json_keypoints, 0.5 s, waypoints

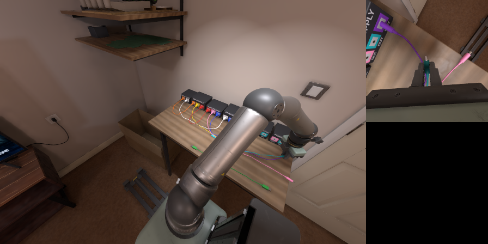R -250 -549 68, -15 -10 -98, -59 81 0, 11. Base. Camera -17 85 684, 44 -56 -70, -79 -61 0
{"arm": {"points": [-232.3, -536.6, 186.0, -240.8, -561.4, 67.9, -258.7, -536.7, 68.0]}, "base": [0.0, 0.0, 0.000]}

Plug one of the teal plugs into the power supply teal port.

{"arm": {"points": [-228.9, -580.2, 186.0, -225.2, -603.5, 68.0, -244.4, -598.0, 68.0]}, "base": [0.5, 0.0, 0.000]}
